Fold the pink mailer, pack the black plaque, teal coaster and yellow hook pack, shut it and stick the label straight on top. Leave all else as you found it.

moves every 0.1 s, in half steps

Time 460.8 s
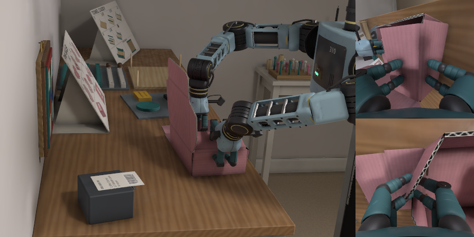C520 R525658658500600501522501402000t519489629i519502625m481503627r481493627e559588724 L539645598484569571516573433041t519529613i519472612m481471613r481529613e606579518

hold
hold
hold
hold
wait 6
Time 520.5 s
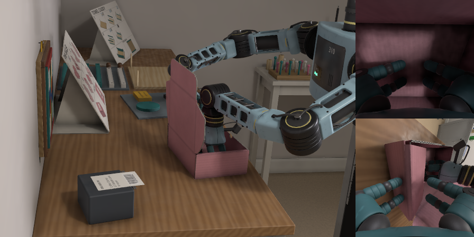C520 R523647646524569432523428434041t519471613i519529613m481529613r481471613e567597734 L535665611500600500533500406029t519522608i519477608m481477608r481523608e584612552

R503528489548502516500 Lt500502502i500498502
R502534491543500515500 Lr500502502
R502534493534500512500 Lt500502503i500498503m500498503
R501532496527500509500
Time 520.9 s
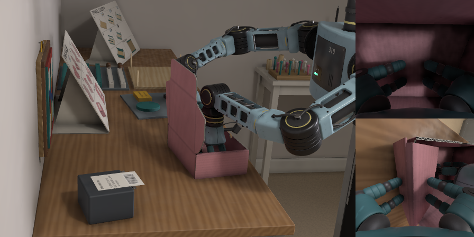C520 R523652645517584449528446420041t519471613i519529613m481529613r481471613e563593730 L535665611500600500533500406029t519522609i519477609m481477609r481523609e584612553

R501528496523500508500 Lr500502503
R501526496520500507500t500503497i500497497m500497497 Lt500503502
R501526496523500508500i500499500m500499500 Lt500503502m500497502
R501526498527500509500i500501500m500501500 Lr500502502
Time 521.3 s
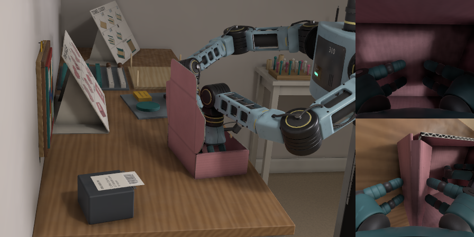C520 R523656645514590460529457414037t519474610i519527611m481527612r481471613e561592727 L535665611500600500533500406029t519522609i519477609m481477609r481523609e584612553

R500524500532500510500t500502500i500496499m500496499r500505499
R500522500532500512500t500507497i500486493m500486493r500514493
R500516500532500512500t500513494i500478487m500478487r500522488 Li500497502
R500514500530500511500t500512492i500480487m500480487r500520487
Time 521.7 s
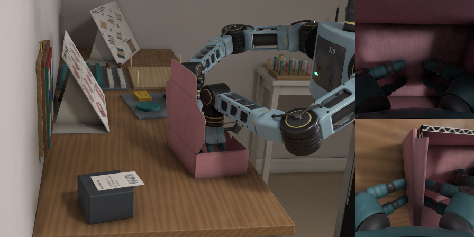C520 R523660646508597476531474409016t519482607i519514605m481514605r481483608e559590722 L535665611500600500533500406029t519522609i519477609m481477609r481523609e584612553

R500508500525500508500t500495501i500508502m500508502r500494500 Lt500504502r500503502
R501502498520500507500t500499501i500504505m500504505r500501500
R501502498519500508500t500504498i500499503m500499503r500508496 Lm500496502
R499504502516500506500t500513493i500484491m500484491r500518489
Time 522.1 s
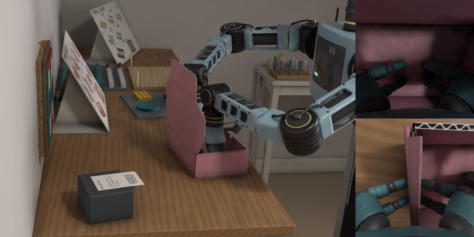C520 R523661646504599487532486406014t519483607i519514607m481514607r481484607e557588718 L535665611500600500533500406029t519523609i519478609m481477609r481523609e584612553

R497504505514500505500t500512492i500482487m500482487r500519487e493490483
R499502504511500503500t500510493i500486489m500486489r500517488
R499500504511498503500t500509495i500489494m500489494r500515490 Li500496503
R497500505509498504500i500490494
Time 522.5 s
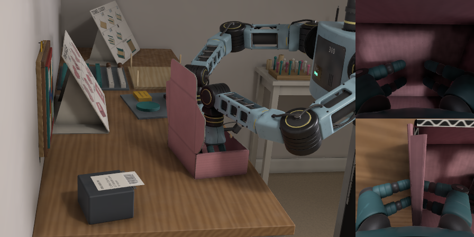C520 R523662647502600493532493406003t519489606i519508605m481508605r481489606e556587716 L535665611500600500533500406029t519523609i519477609m481477609r481523609e584612553

R498502507507498502500
R498502507507500502500i500489492m500489492r500515488
Rt500507494
hold
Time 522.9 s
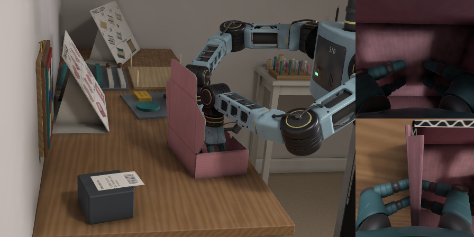C520 R522662648501600497532497405003t519489606i519508605m481508605r481489607e556586715 L535665611500600500533500406030t519523609i519477609m481476609r481522609e584612553

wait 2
R499508504 Lr500504502
R498512507502500501500
R498518507504500501500
R498522507506498500500 Lm500498502
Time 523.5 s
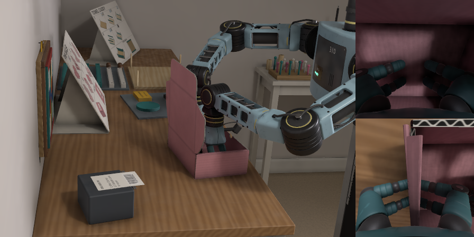C520 R522662648500600498532498405003t519489606i519508604m481508605r481489606e556586714 L535665611500600500533500406030t519523609i519477609m481476609r481523609e584612553

R498530507
R498538507
R498544507
R498548507499500498500r500514490 Lm500499502
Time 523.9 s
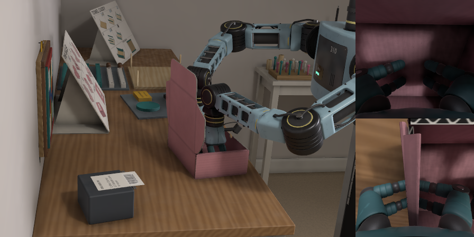C520 R522663648499600500533500405002t519489605i519508602m481508603r481490605e555586713 L535665611499600500533501406031t519523609i519476609m481476610r481524609e584612553

R498548507
Lt500503502i500498502
R494504502499500498500 L494504502m500500501
Lr500502501
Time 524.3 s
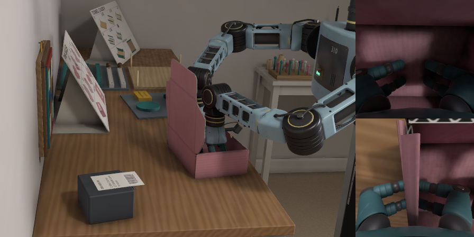C520 R522663648498600500532501405002t519489605i519508601m481508602r481489604e555587713 L535665611499600500533500406032t519524609i519476610m481476610r481524610e584612553

Lt500502502
Li500499501r500501501
Lt500500501
Rt500506496i500491496m500491495r500512492 L500506500t500498499i500505497m500505497r500496498
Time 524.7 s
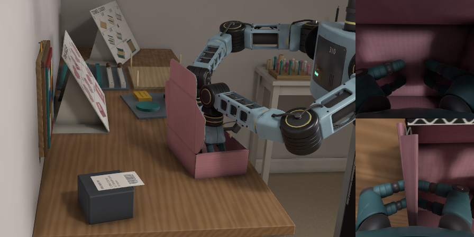C520 R522662648498600500532500405003t519489606i519508603m481508603r481489605e555586713 L534665611500600500533500406033t519525610i519476610m481476610r481525610e584612553

Rt500504497i500493498m500492497r500510494 L500508500t500495497i500510494m500510494r500491495
R499510502t500504498i500494499m500494498r500509495 L500510500t500493496i500513493m500512493r500488494
R499512504t500503498i500495499r500508496 L500510500t500494497i500508496m500507496r500491495
R499518504m500495498r500507496 Lt500502502i500494503m500493503r500504502
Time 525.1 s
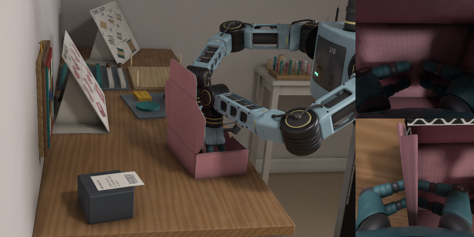C520 R522662648498600500532500405003t519488607i519508604m481508604r481489606e555586713 L534665611500600500533500406017t519520607i519486604m481486604r481516605e584612553

R500522506501498496500t500503498i500496499 Lt500504503
R500528506m500496499r500507496 Lt500505503r500508504
R500534508t500502499i500497500m500496500r500506497 Lt500506503i500495502
R500540506i500497501r500506498 Lt500506503i500496502m500497502r500503502
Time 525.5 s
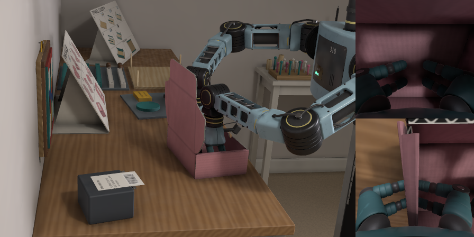C520 R522663648499600500533500406003t519488606i519508603m481508603r481489605e555587713 L534665611500600500533500406026t519521608i519479608m481479608r481521608e584612553

R500544506m500497501 Li500496502m500497502r500503502
R500544506r500505500 Lt500505503
Lt500505503m500497502r500503502
Li500497502
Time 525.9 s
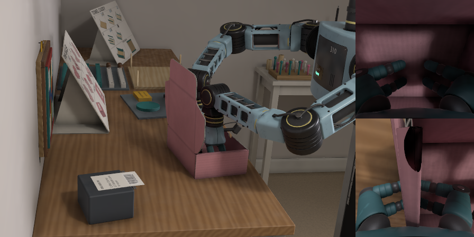C520 R522665648499600500533500406004t519488606i519509604m481509603r481489604e555588712 L534665611500600500533500406029t519523609i519477608m481478609r481522609e584612553

L498510501i500497502r500503502
Lt500504503
hold
hold
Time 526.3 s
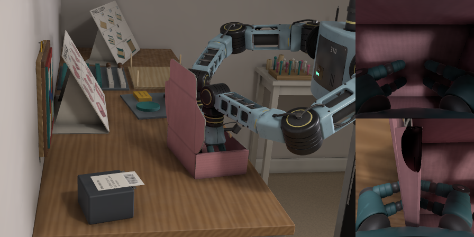C520 R522665648499600500533500406004t519488606i519509604m481509603r481489604e555588712 L534665611500600500533500406031t519524609i519477609m481477609r481523609e584612553

Rt500504498i500493498m500493498r500509497
Rt500506496i500490495m500490495r500512494 Lm500498502
Lt500503503
Rm500490495
Ri500490495 Li500498502
hold
Lt500503502
hold
Lt500502502
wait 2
R500532506t500504498i500493498m500493498r500508497 Li500499501
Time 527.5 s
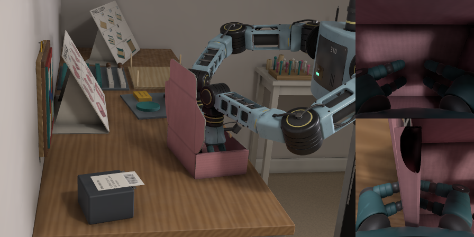C520 R522665648499600500533500405003t519489606i519508603m481509603r481490604e555588712 L535665611500600500533500406031t519524609i519476609m481477609r481524609e584612553

R500534506t500502499i500496499m500495500r500506499
Rt500501500i500497501m500497501r500504500 Lm500498501r500501501
Rt500500501i500498502m500498502r500503502
Rt500499501i500499502m500499502r500502502
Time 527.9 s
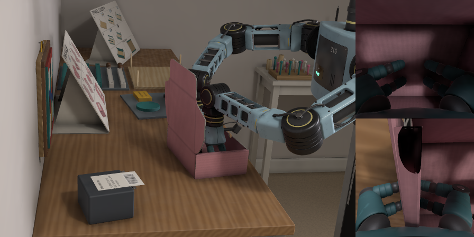C520 R522665648499600500533500406004t519488606i519509604m481509604r481489604e555588712 L535665611500600500533500406031t519523609i519476609m481477609r481523609e584612553

Ri500500502
Rt500499501i500500502m500500502r500501501
Rm500500502r500501501 Li500500501
Lt500502501m500498500r500501500
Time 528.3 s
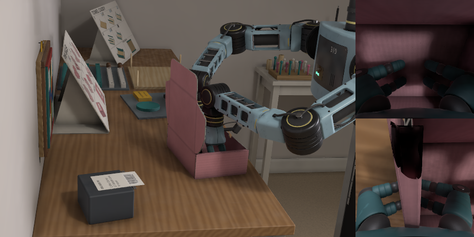C520 R522665648499600500533500406007t519487607i519510606m481510606r481488606e555588712 L535665611500600500533500406031t519523609i519476609m481477609r481523609e584612553

Ri500500501r500501501
Rt500499501m500500501 Lt500501501
Rr500501501
Li500500501
